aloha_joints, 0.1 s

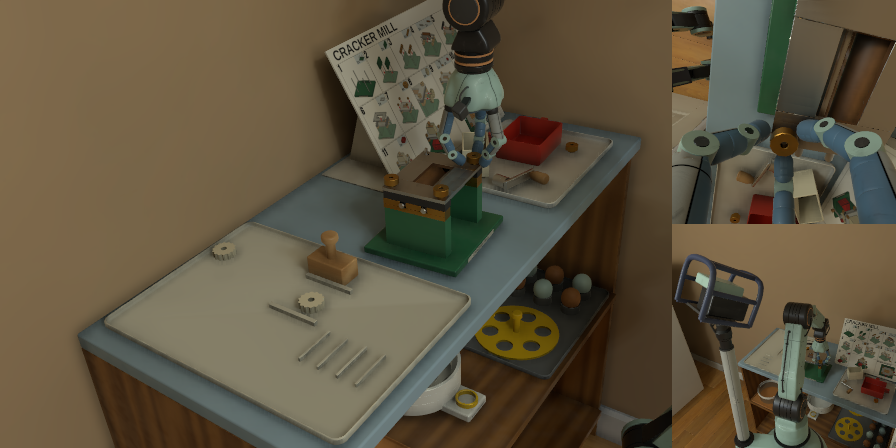R joints 15 13 112 3 47 21, 407 -114 141, -1 0 -100, 79 -61 0, 28, tips 0 -22 147, 19 11 147, -19 11 146. Torso joints 279. Base. Camera 303 1030 713, 25 -82 -52, -97 -24 -9
[0.270, 0.235, 1.957, 0.046, 0.826, 0.360, 0.19, 0.000, -0.022, 0.147, 0.019, 0.011, 0.147, -0.019, 0.011, 0.146, 0.279, 0.000, 0.000, 0.000]

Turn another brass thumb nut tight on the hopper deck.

[0.271, 0.238, 1.952, 0.051, 0.833, -0.098, 0.19, 0.000, -0.022, 0.147, 0.018, 0.011, 0.147, -0.019, 0.011, 0.146, 0.279, 0.000, 0.000, 0.000]
